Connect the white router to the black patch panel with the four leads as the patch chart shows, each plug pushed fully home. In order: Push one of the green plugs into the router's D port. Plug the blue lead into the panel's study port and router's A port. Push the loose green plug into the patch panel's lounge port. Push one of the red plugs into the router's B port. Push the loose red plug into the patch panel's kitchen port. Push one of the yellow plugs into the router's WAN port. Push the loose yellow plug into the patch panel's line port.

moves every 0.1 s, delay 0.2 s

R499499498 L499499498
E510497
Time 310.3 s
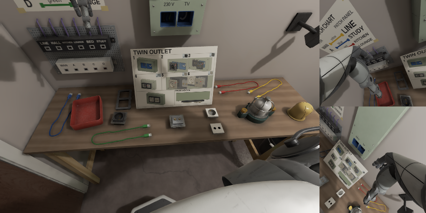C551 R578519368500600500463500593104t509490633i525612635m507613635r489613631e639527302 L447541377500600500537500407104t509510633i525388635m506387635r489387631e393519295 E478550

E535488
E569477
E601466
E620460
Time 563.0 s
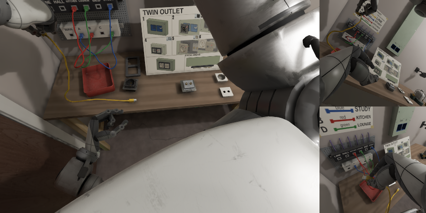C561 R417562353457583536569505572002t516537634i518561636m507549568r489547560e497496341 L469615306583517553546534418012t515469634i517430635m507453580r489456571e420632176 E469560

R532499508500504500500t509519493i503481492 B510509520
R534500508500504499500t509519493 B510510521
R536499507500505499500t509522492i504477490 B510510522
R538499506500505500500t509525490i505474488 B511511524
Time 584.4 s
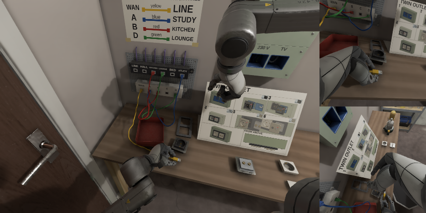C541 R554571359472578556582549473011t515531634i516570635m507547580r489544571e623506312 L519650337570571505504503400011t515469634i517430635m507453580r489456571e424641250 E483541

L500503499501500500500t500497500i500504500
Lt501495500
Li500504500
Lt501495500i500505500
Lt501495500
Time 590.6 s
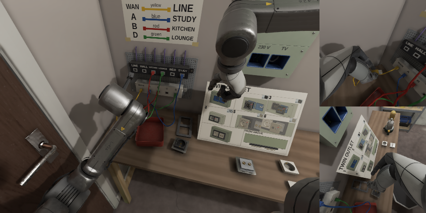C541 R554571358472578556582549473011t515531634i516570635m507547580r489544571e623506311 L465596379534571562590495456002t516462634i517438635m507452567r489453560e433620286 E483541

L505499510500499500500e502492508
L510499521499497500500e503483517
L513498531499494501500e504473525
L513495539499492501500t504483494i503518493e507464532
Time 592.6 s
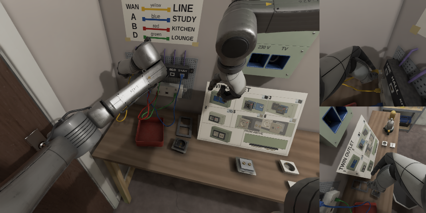C541 R554571358472578556582549473011t515531634i516570635m507547580r489544571e623506311 L467583414506576565600496496001t516462634i517438635m507452567r489453559e445577313 E483541

hold
hold
hold
hold
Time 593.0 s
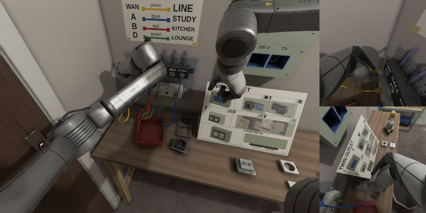C541 R554571358472578556582549473011t515531634i516570635m507547580r489544571e623506311 L467583414506576565600496496001t516462634i517437635m507452567r489453559e444577313 E483541

hold
hold
L500499500500501500500
L500498502499502500500
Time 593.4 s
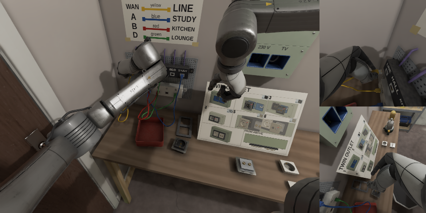C541 R554571358472578556582549473011t515531634i516570635m507547580r489544571e623506311 L467583414506576565600496496001t516462634i517437635m507452567r489453559e444577313 E483541

L500498504499502500500
L500498504499502500500
L500498504499502501500
L500497503499502501500
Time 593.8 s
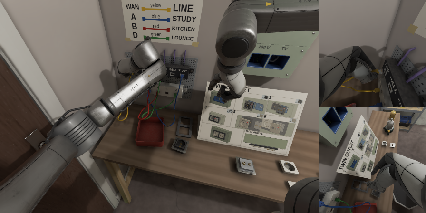C541 R554571358472578556582549473011t515531634i516570635m507547580r489544571e623506311 L468583416507576564600496494001t516462634i517437635m507452567r489453559e445576313 E483541

L500498502t504485495r500500501
L500499502
L501499502
L501499503e502492501
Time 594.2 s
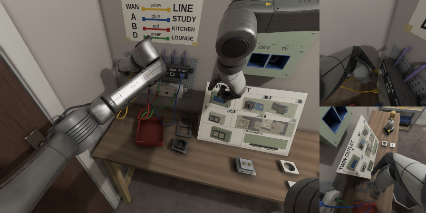C541 R554571358472578556582549473011t515531634i516570635m507547580r489544571e623506311 L468582418508577563600497492001t516462634i517437635m507452567r489453560e446574314 E483541

L501499503e500490502
L500498502t504485495e500491502
Lt504485495e501494501
L500499500t504482494i503520492
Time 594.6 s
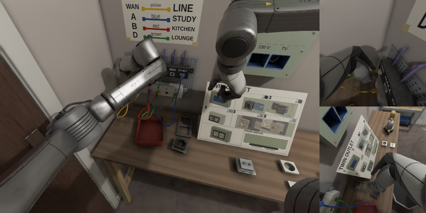C541 R554571358472578556582549473011t515531634i516570635m507547580r489544571e623506311 L469582420508577563600497492001t516462634i517437635m507452567r489453560e446572314 E483541

Lt505478492i504523490
Lt505475490i505527488
Lt506471487i506530485
Lt506467484i507534481
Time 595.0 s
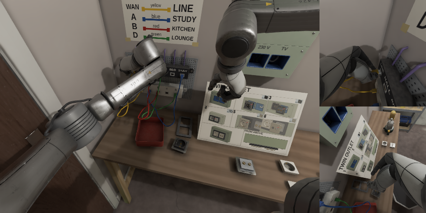C541 R554571358472578556582549473011t515531634i516570635m507547580r489544571e623506311 L469582420508577563600497492001t517462634i517438635m507452567r489453560e446571315 E483541

L500499501t506467484
L500499503t506467485
L501499505t506467485
L501499505
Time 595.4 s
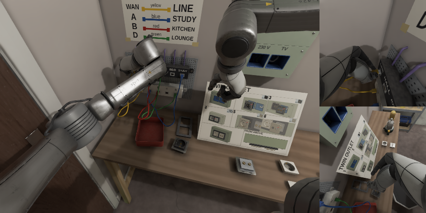C541 R554571358472578556582549473011t515531634i516570635m507547580r489544571e623506311 L469583420508577563600497492000t517461634i517438635m507452567r489453560e446570315 E483541

L501499506
L501499507e506491501
L502500508t504466484i507533483e505488502
L502500510t504466484e506488501
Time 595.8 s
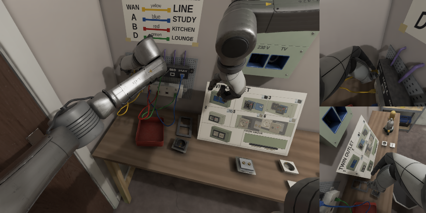C541 R554571358472578556582550473011t515531634i516570635m507547580r489544571e623506312 L469582422508578563600497492001t517462634i517438635m507452567r489453560e448569316 E483541

Lt504466483
Lt504466483i507533482
Lt504466484
Lt504467484
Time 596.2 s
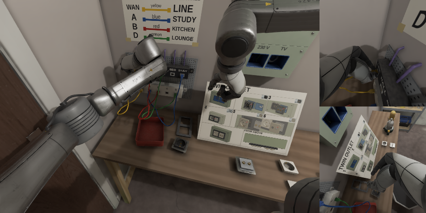C541 R554570359472578556582549473011t515531634i516570635m507547580r489544571e623506312 L469582424507578563600497492000t517461634i517438635m507452567r489453560e448566317 E483541

Lt504467484
Lt504467484
L501499505t504467484
L500499502t504467484
L499499499t504467484
L499499496t504467484
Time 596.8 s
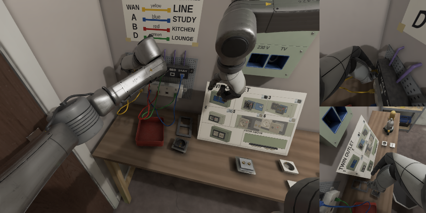C541 R554570359472578556582550473011t515531634i516570635m507547580r489544571e623506312 L469582424507578563600497492000t517461634i517438635m507452567r489453560e448566317 E483541

L499499494t504466484
L499498494t504466484
Lt503469486i506530485
Lt504468485i507532484
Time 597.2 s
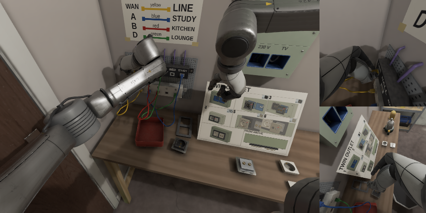C541 R554571358472578556582549473011t515531634i516570635m507547580r489544571e623506311 L469583421508577563600497492000t517461634i517438635m507452567r489453560e446568315 E483541

Lt504466484i507533482
Lt504466484
L499498497t504466484
Lt504466484
Lt504466484
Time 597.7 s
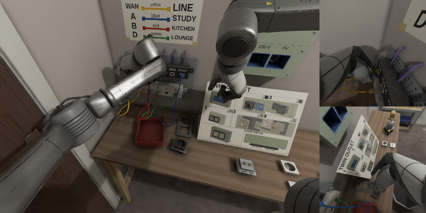C541 R554571358472578556582549473011t515531634i516570635m507547580r489544571e623506310 L469583421508577563600497492000t517461634i517438635m507452567r489453560e445568315 E483541

Lt504466483
Lt503471487i505529486
L498498496t501487496i502513496
L498498495t500501500i499500500
L498498495i499500500
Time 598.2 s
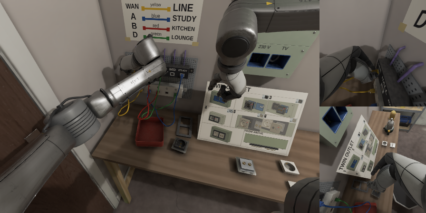C541 R554571358472578556582549473011t515531634i516570635m507547580r489544571e623506311 L469583421508577563600497492001t517461634i518438635m507452567r489453560e446568315 E483541

Li500500499
Lt500500499i500500499
Lt500501499i500498499
Lt499505500i499494500m500500502r500501502
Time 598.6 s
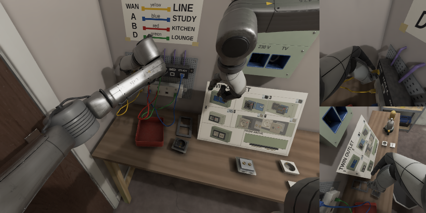C541 R554571358472578556582549473011t515531634i516570635m507547580r489544571e623506311 L469582421508577563600497492004t516464634i517436636m507452567r489453560e445568315 E483541

Lt499506500i499494500m500500505r500502505
Lt499504501m500501509r500501506
Lt500501500i500499500m500501505r500501506
Lr500501505
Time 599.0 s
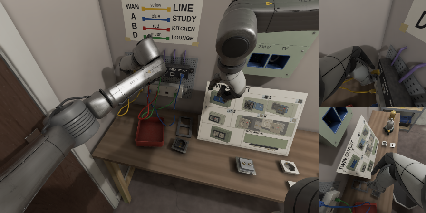C541 R554571358472578556582549473011t515531634i516570635m507547580r489544571e623506311 L469582421508577563600497492011t516468634i516431635m507452569r489454562e445568315 E483541

Lt500499500m500501504r500502504
Lr500501503
hold
L499497497m500500502
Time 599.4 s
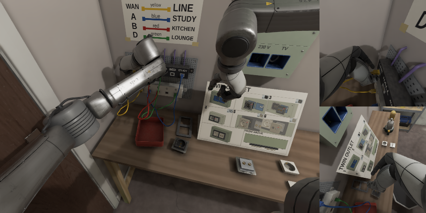C541 R554571358472578556582549473011t515531634i516570635m507547580r489544571e623506311 L469582421508577563600497492012t515469634i517429635m507453575r489456569e445568315 E483541

L499495495m500499502
L498492493
L497489491499500500500
L497483488498500500500
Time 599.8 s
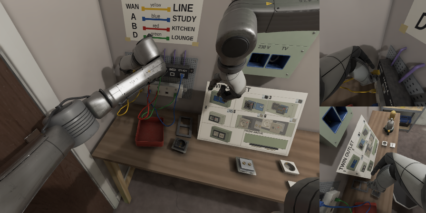C541 R554571358472578556582549473011t515531634i516570635m507547580r489544571e623506311 L469582420508577563600497492011t515469634i517429635m507454579r489456571e445568315 E483541

L496479486496500501500
L497477486495500501500
L497478488495500501500
L497483490496500501500
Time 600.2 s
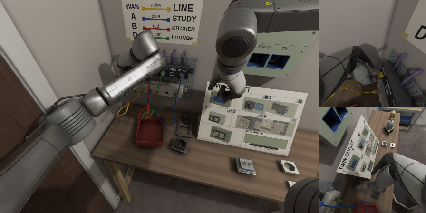C541 R554571358472578556582549473011t515531634i516570635m507547580r489544571e623506311 L468576416507579561600497492011t515469634i517429635m507453580r489456571e442567315 E483541

L497488493497500501500
L498493496498500501500
L499496497
hold
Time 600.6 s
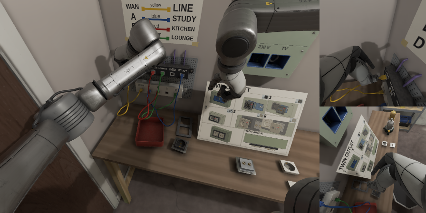C541 R554571358472578556582550473011t515531634i516570635m507547580r489544571e623506311 L467569413506582556600498492011t515469634i517430635m507453580r489456571e442563316 E483541

L499499498
hold
B494497500
B482492500
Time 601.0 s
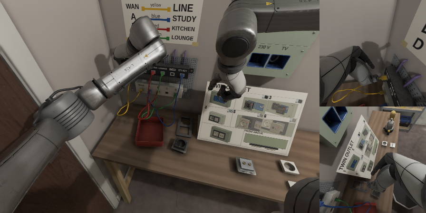C541 R554571358472578556582549473011t515531634i516570635m507547580r489544571e623506311 L467568412506583555600498492011t515469634i517430635m507453580r489456571e442562316 E483541

B467486500
B455481500
B447478500
B446477500
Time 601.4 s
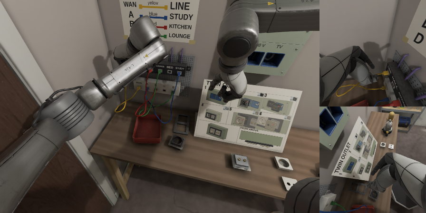C542 R555571357472578556583549472011t515531634i516570635m507547580r489544571e623506310 L468569411506583555600498492011t515469634i517429635m507453580r489456571e442562316 E483541

B451479500
B461483500
B474489500
hold
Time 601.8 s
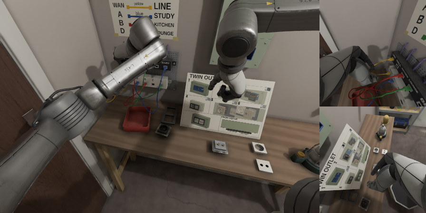C541 R553570358472577557582550473011t515531634i516570635m507547580r489544571e620506314 L466568413506583556600499492011t515469634i517430635m507453580r489456571e440563319 E483541

hold
hold
hold
hold
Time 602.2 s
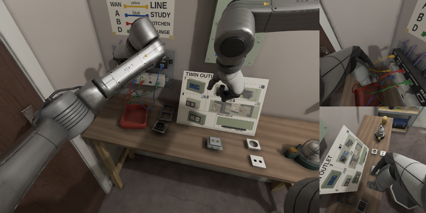C541 R553571359472578556583549473011t515531634i516570635m507547580r489544571e622506312 L466569413506583555600498492011t515469634i517430635m507453580r489456571e442562316 E483541

hold
hold
hold
hold
